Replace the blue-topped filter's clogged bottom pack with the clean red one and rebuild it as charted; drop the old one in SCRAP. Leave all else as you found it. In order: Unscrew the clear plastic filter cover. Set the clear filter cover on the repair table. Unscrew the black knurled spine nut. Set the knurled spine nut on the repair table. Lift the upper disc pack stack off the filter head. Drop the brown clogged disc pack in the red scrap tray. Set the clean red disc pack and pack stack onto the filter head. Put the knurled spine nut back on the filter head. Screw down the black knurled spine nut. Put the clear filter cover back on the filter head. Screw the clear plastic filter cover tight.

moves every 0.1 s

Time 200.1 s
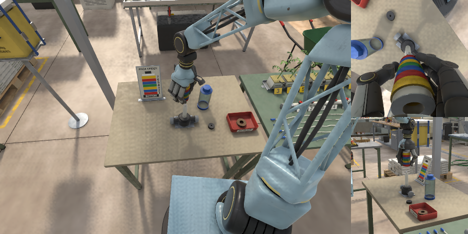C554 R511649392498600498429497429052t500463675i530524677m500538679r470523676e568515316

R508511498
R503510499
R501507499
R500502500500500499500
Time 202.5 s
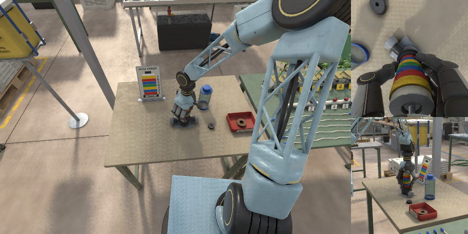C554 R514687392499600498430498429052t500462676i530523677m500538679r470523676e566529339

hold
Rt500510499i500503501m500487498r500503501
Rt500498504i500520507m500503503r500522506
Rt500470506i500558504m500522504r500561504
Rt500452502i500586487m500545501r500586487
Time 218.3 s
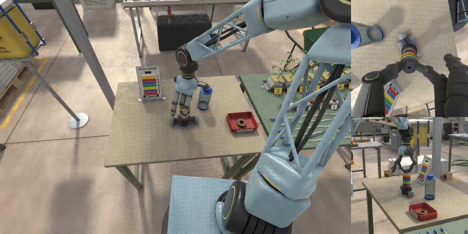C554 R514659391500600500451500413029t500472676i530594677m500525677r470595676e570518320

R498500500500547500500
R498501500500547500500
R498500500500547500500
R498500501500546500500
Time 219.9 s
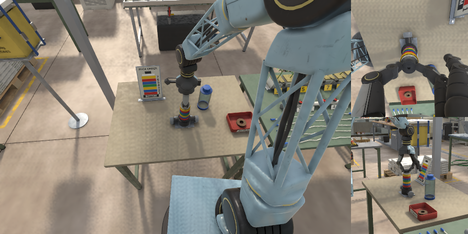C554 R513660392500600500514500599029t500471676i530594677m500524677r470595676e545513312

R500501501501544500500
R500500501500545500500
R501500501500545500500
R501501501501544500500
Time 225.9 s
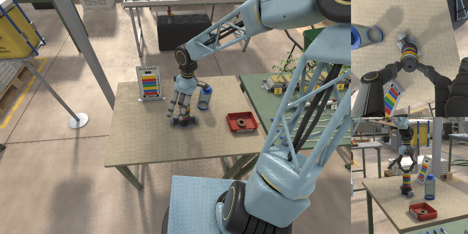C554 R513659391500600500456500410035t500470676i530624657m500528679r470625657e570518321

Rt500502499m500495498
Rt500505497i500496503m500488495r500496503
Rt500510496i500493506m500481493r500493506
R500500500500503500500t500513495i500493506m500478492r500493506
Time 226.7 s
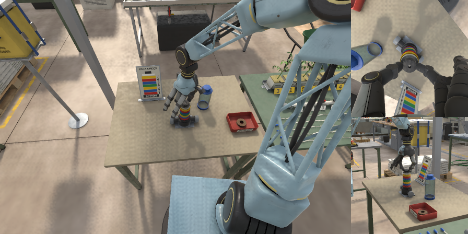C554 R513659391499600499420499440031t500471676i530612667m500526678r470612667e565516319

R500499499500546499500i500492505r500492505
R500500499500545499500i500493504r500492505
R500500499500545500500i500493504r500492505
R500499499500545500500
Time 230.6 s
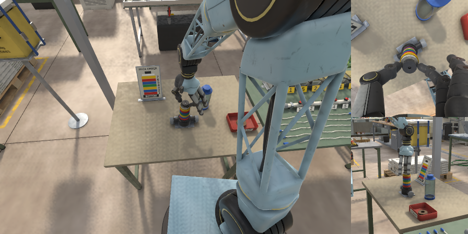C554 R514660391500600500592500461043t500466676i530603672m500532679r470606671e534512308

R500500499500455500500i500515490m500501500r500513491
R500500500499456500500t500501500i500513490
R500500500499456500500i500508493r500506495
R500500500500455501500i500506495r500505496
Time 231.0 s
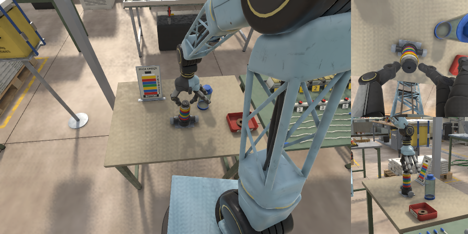C554 R514660391500600500596500528045t500465676i530621660m500533679r470618663e538512310

R500500500500455501500r500505496
R500500500500456500500i500502499r500505496
R500500500500456500500r500505496
R500499499500456500500e514500504
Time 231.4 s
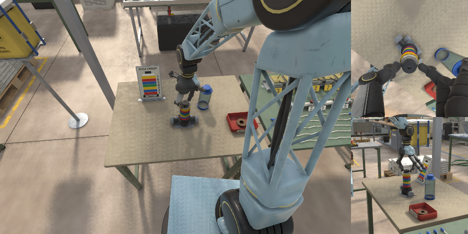C554 R514660391500600500557500582045t500465676i530625657m500533679r470622659e542512311

R501499500500456500500
R501500500499456501500r500502498
R499501500499455501500
R500500500500455500500r500503497
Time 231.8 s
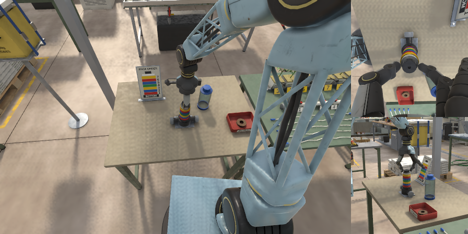C554 R513660391500600500492500600045t500465676i530625657m500533679r470622659e548513313

R500500500500456500500
R500500500500456500500
R501500500500456500500
R500499499500456500500
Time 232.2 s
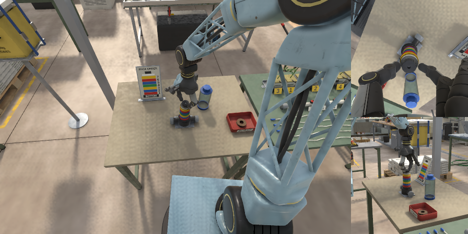C554 R514660391500600500431500572045t500465676i530625657m500533679r470622659e552513314

R500499500500456500500
R500500500499456500500
R500501500499455501500
R500500500500455501500
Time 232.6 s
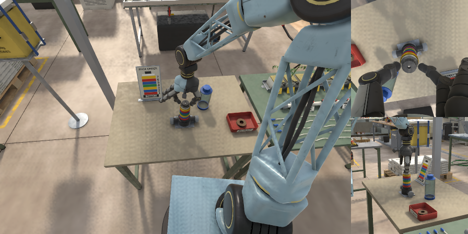C554 R513660391500600500401500512045t500465676i530625657m500533679r470622659e557514316

R500500500500454500500
R500500500500454500500
R500500501500454500500
R501500500500454500500
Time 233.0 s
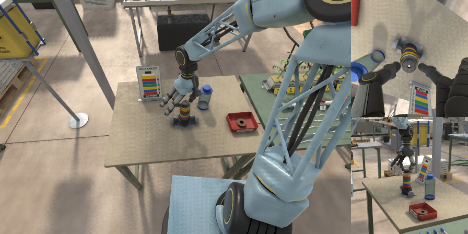C554 R513660391500600500417500444045t500465676i530625657m500533679r470622659e564516319

R500500500500454500500
R500500500500462500500
R500500500500481500500
hold
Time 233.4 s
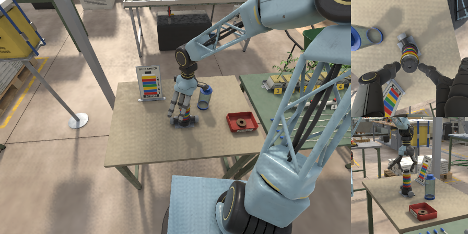C554 R513660391500600500456500410045t500465676i530625657m500533679r470622659e569518321

hold
hold
Rt500503500m500496500r500502498
R500500500499500501500t500507500m500492500
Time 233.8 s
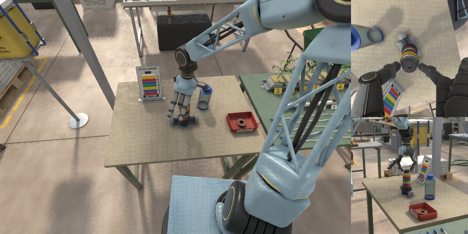C554 R513660391500600500456500410044t500465676i530625657m500532679r470622659e569518321

Rt500510500m500489500
R501500500500500500500t500512500m500489500r500503497
Rt500501500m500497499
Rt500504498i500498501m500490496r500502498
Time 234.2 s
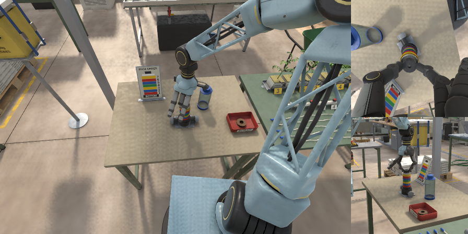C554 R513659391500600500456500410031t500472677i530625657m500526680r470621660e570518321

Rt500509496i500494505m500483493r500498502
R500500500500503500500t500513495i500493506m500478492r500494505
R500500500500520500500i500492506m500479492r500492506
R500499500500538500500t500514495i500492506m500478492r500492506
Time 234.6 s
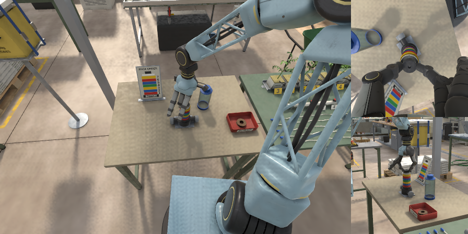C554 R513660391499600500445499417029t500472676i530618663m500525678r470616665e568517320

R500499500500546499500t500513496i500492506r500494504
R500499500500547499500i500492505r500494504
R500499500500546500500i500492505r500494504
R500499499500546500500i500492505r500494504
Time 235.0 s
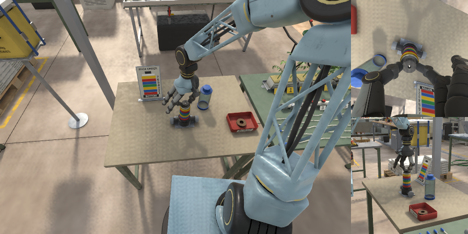C554 R513660391500600499404499472029t500472676i530607670m500525678r470608670e561515318

R500499499500546500500i500492505
R500499499500546499500i500492504r500498501
R500499499500545499500
R500499499500544500500
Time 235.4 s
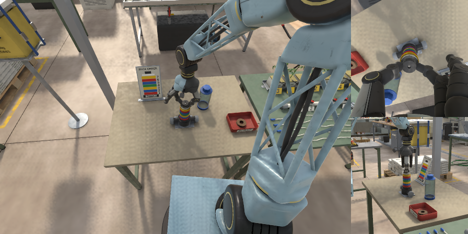C554 R514660391500600499409500541029t500472676i530598675m500525678r470604673e554514315

R500499499500544500500i500496501r500498501
R499499499500545499500
R499499499500545499500
R499499499500544500500
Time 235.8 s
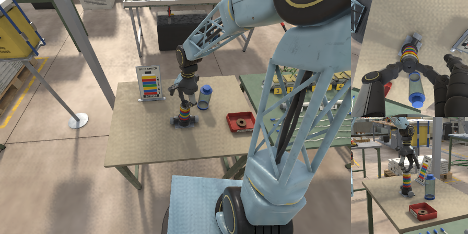C554 R514660391500600500455500589029t500472676i530594676m500525678r470602673e549513313

R499499499500544500500r500498501
R499499500500544499500
R499499500500544499500
R499499500500545500500
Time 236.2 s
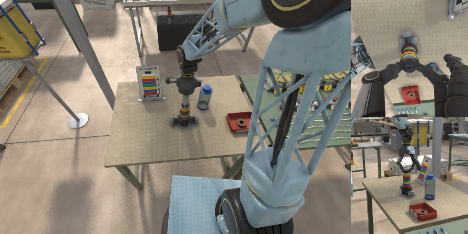C554 R514660391500600499521500598029t500472676i530594676m500525678r470601674e544513312

R499499500500545500500
R499499500500544500500e494500497
R499499500500544500500
R499499500500544500500
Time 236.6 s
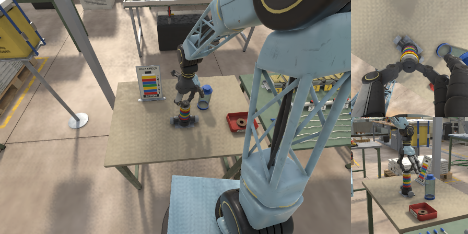C554 R514660391499600499578501562029t500472676i530594676m500525678r470601674e541512311

R499499501500544499500
R499499501500545499500
R499499501501545500500
R499499501501544500500
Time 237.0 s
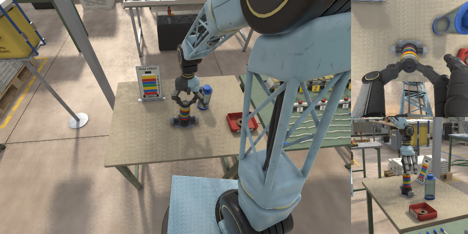C554 R514660391500600500600500499029t500472676i530594676m500525678r470601674e536512309

R500499501500544500500
R500499501500545500500
R500499501500545499500
R500499501500536499500
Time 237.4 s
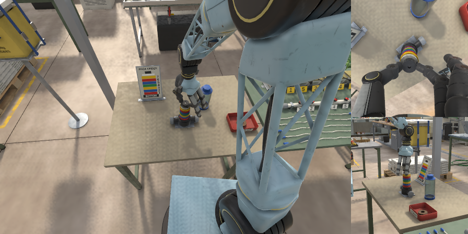C554 R514660391500600499577500436029t500472676i530594676m500525678r470601674e532513308

R500499501500518500500
R501499501
hold
hold
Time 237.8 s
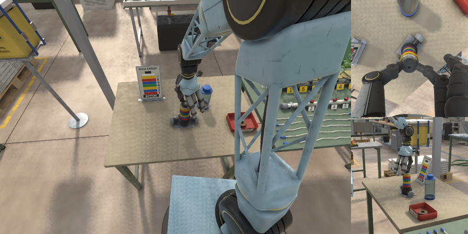C554 R514660391499600499565500424030t500472676i530594676m500526679r470600674e531513308

Rt500508498m500488497r500499500
Rt500501500m500499500r500499500
Rt500499500m500501500r500501500
Rr500501500
Rt500499499m500500499
R500500500500496500500t500499500
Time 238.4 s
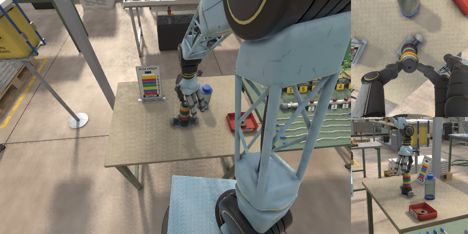C554 R514660391499600500566500425034t500470676i530594676m500528678r470601674e531513308

R500500500500480500500t500495500i500504498m500504500r500503498
R500500500500464500500t500494500i500515493m500506500r500512492
R500500500500457500500t500496500i500522488r500514491
R500500500500455500500t500498500i500519488m500503500r500515490
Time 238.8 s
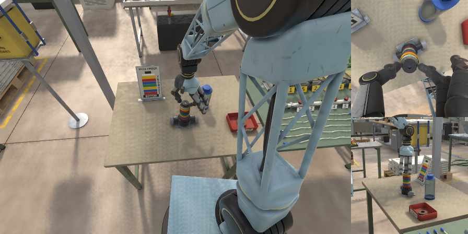C554 R513660391500600500595500469044t500466676i530611668m500533678r470612667e534513309

R500500500500455500500i500515489r500513490
R500500500500456501500i500510492m500499500r500509492
R500500499500456501500r500505495
R500500499500456500500i500504497r500505496
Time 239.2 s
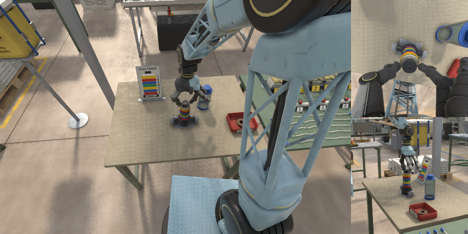C554 R513660391500600500593500536044t500466676i530623658m500533678r470619662e538512310

R500500500500455500500r500503497
R500500500500455501500r500503497
R501500500500456501500r500505496
R501499500500456500500r500505496
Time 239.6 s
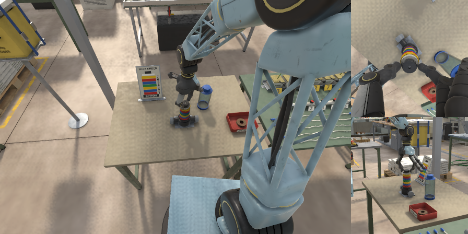C554 R514660391500600500549500587043t500466676i530625657m500532678r470620662e542512311

R500500500500456500500
R500500500499456500500r500504496
R500500500500456500500r500502498e514501506
R500500500500456500500
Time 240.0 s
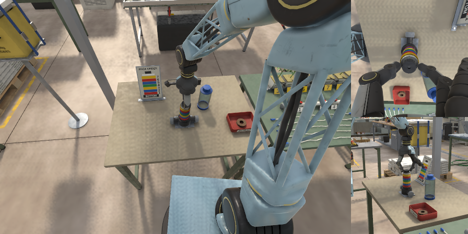C554 R513660391500600500484500599043t500466676i530625657m500532678r470624657e547513313

R501500500500456500500
R500500500499455501500
R500500500499455501500
R500499500500456500500
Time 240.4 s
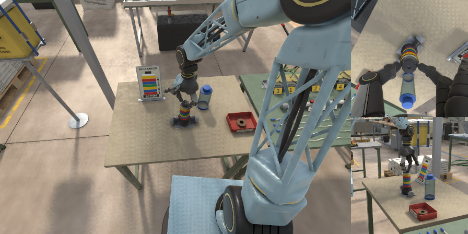C554 R513660391500600500425500566043t500466676i530625657m500532678r470624657e552514315

R500499500500456500500
R500500499500456500500
R501501500500456501500
R500500500500455501500
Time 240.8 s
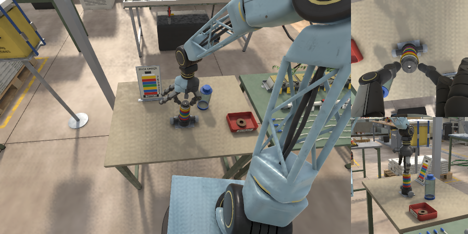C554 R513660391500600500400500504043t500466676i530625657m500532678r470624657e557514316

R500500500500454500500
R500500500500454500500
R499500500500454500500
R500500500500453500500
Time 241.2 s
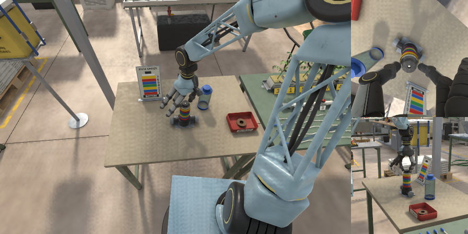C554 R513660391500600500422500437043t500466676i530625657m500532678r470624657e564516319

R500500500500453500500
R500500500500463500500
R500500500500482500500
hold
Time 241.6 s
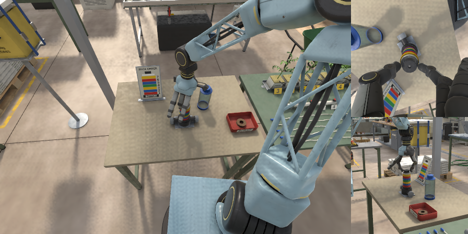C554 R513660391500600500456500410043t500466676i530625657m500532678r470624657e569518321

hold
hold
R500500500499500501500t500503500m500496500
Rt500507500m500493500
